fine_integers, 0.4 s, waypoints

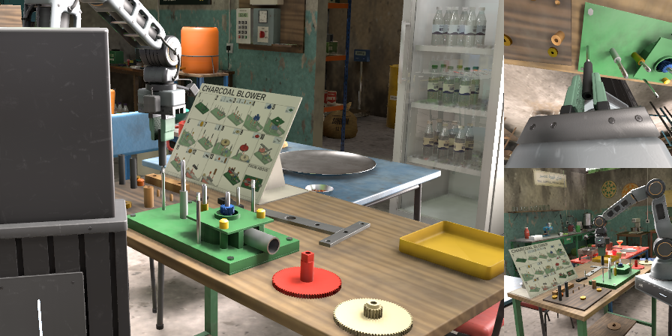R 324 -226 204, -1 0 -100, -64 -77 1, 16. Base. Camera -1087 -108 474, 95 -22 -24, -22 -97 1
32363,-22609,20417,29515,-10678,-136,1629,0,0,0

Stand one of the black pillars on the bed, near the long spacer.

32356,-22701,14883,29515,-10679,-118,1147,3,-4,-3
